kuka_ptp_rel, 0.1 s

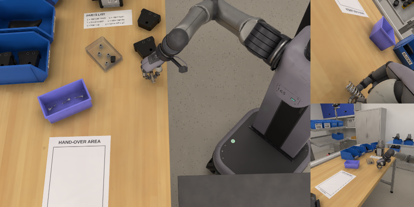R joints 141 120 59 134 55 91 -135, 353 -398 27, 0 0 -100, 84 -55 0, 3, tips 13 27 104, 13 50 105, 6 37 58, -9 34 52. Torso joints 754. Camera 823 156 1278, -29 -34 -90, -70 72 -5

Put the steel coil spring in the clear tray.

PTP_REL {A1 0.87, A2 -1.73, A3 1.57, A4 -2.58, A5 1.08, A6 1.36, A7 -0.55}
GRIP(0.0)
SET_middle({middle_x 0.0, middle_y 0.1, middle_z -1.3})
